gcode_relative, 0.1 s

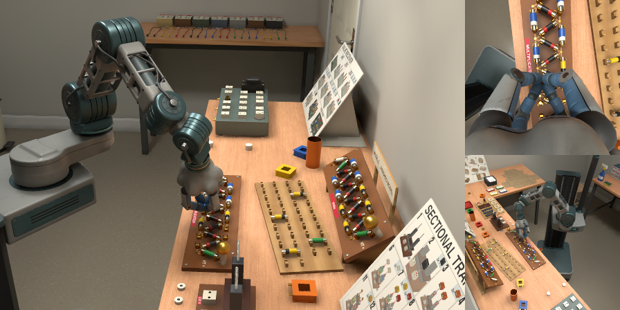R 294 -355 78, 35 20 -92, -16 -95 -26, 7, tips 0 -14 157, 12 0 157, 0 13 157, -12 0 156. Base. Camera -586 -1161 794, 70 57 -44, 64 -77 1

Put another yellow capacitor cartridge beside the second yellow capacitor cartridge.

G91 G1 X12.9 Y-10.9 Z9.2 A-6.0 B1.0 C-6.6 S29.5
M100 (thumb) 0.0 -2.2 0.5
M100 (index) 2.5 0.0 0.3
M100 (middle) 0.0 2.6 0.5
M100 (ring) -2.7 0.0 0.3
